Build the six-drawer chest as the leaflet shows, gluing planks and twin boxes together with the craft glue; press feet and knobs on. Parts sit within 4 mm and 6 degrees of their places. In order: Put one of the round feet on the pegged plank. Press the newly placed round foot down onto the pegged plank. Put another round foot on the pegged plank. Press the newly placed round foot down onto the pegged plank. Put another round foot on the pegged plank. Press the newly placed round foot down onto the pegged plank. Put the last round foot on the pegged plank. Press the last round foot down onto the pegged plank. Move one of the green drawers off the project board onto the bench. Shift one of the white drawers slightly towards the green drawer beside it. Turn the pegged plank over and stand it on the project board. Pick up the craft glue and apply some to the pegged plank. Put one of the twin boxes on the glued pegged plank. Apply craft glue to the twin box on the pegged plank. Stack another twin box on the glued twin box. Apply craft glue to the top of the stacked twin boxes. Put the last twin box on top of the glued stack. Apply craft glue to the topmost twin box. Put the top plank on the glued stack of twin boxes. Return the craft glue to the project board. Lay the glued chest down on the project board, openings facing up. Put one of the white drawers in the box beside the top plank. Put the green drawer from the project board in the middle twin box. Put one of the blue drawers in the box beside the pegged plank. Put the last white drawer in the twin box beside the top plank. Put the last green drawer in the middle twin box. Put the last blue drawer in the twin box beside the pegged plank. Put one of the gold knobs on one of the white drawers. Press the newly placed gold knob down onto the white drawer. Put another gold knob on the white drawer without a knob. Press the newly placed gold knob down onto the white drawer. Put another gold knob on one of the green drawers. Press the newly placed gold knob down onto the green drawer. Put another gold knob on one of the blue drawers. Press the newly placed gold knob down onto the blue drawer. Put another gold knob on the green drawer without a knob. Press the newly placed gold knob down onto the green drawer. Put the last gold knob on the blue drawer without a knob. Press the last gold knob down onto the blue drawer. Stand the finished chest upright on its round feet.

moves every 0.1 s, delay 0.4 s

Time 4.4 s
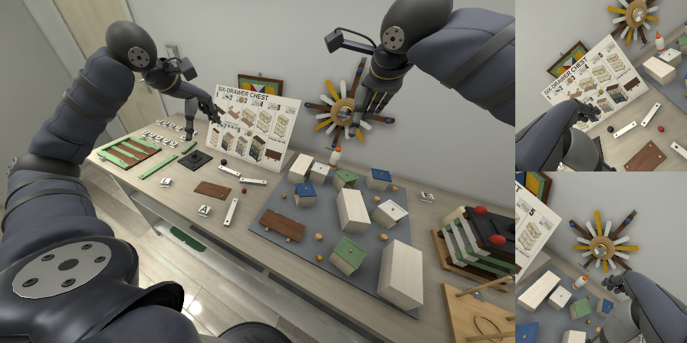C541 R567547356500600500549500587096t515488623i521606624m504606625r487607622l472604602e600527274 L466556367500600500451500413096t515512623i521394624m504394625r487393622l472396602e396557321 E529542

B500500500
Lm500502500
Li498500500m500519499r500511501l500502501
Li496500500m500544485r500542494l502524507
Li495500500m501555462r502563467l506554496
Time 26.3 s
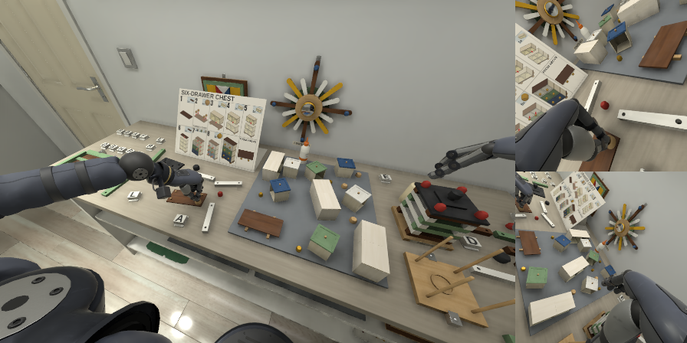C541 R593552299500600500473500596096t515488623i521606624m504606625r487607622l472604602e637535213 L451614352499600502425501434000t510458624i518454624m507456565r490459558l479459552e373551285 E519542

L497502498t505500500i499493502m500500504r500502503
L498490499t504504500i498489502m500500505r500502503l500500502
L500473501t503507499i498487501m500500505r500502504l501502503
L500461500t502507499i498486501r500500502l501502503e499499497
L500465498i499493499r500500502l501501503e498501497
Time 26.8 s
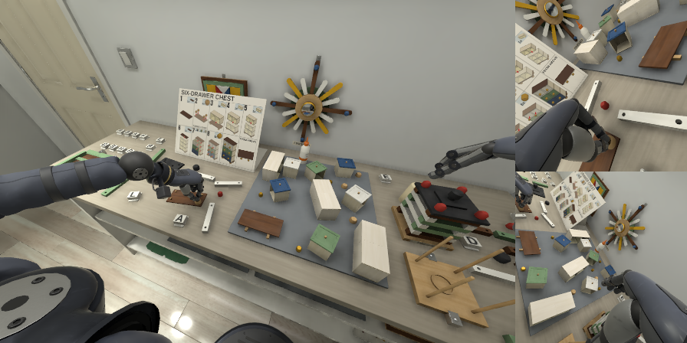C541 R593552299500600500473500596096t515488623i521606624m504606625r487607622l472604602e637535213 L451614351499600502425500434000t511461625i517453624m507456568r490459559l478460554e373551285 E519542

L500476499r500500502
L500489501r500500502
Ll500499501
Lr500499501
hold
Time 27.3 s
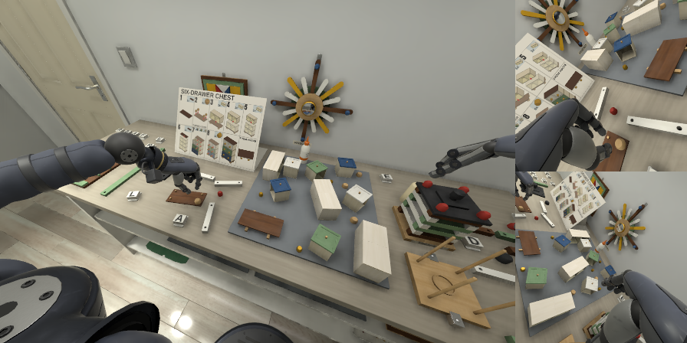C541 R593552299500600500473500596096t515488623i521606624m504606625r487607622l472604602e638534213 L451600350498600501425499434006t515468624i515438626m507456574r491461564l479462558e373550283 E519542

hold
L501500501
L503500504500501500500
L505499507500501499500
L508498511500502498500
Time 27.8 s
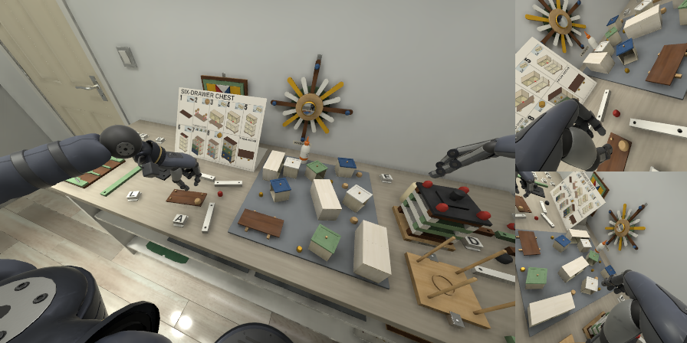C541 R593552299500600500473500596096t515488623i521606624m504606625r487607622l472604602e638534212 L451597350498600500425499434006t515469624i515438626m507456574r491460566l479461559e373550283 E519542

L512498515501503498500
L516498519501503498500
L519497522501504498500
L523495524501505497500e515506530
L528494526501505497500e519504534
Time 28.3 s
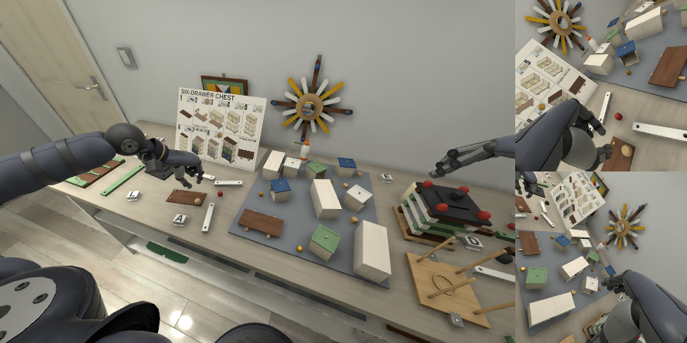C541 R593552299500600500473500596096t515488623i521606624m504606625r487607622l472604602e638534212 L452597353499600500424499435006t515469624i515438626m507456574r491460566l479461559e374551286 E519542

L533493527501506497500e523504536
L537492528501507498500e527506537
L541490528502507498500e531502538
L546488527502507498500e536499538
L550486525502508498500e539499536
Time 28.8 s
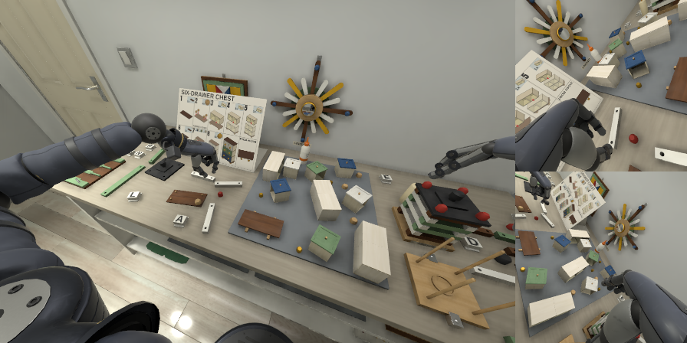C541 R593552299500600500473500596096t515488623i521606624m504606625r487607622l472604602e638535212 L463596364504600501419504441006t515469624i515438626m507456574r491460566l479461559e382556301 E519542

L555485522502509498500e544495535
L558484518502509499500e549494533
L560481515503509500500e551491529
Re500500501 L562480511504509500500e554487525
L563480506504509501500e557485521
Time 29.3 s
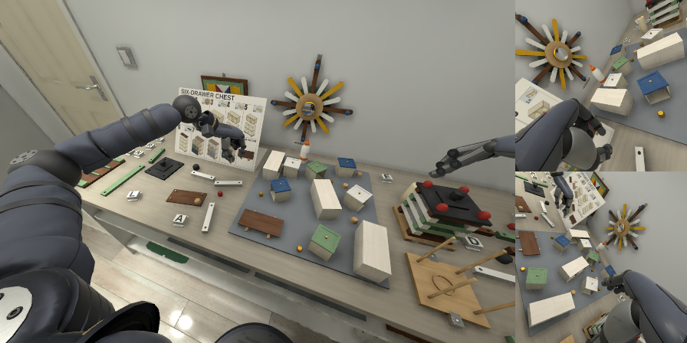C541 R593552299500600500473500596096t515488623i521606624m504606625r487607622l472604602e638534212 L488589380508600503411509454006t515469624i515438626m507456574r491460566l479461559e400556321 E519542

L564479501504509501500e558482516
L563479496504509502500e557481510
L561478492505509502500e556482505
L559479488505509502500e555481500
L556480485505508502500e553481496
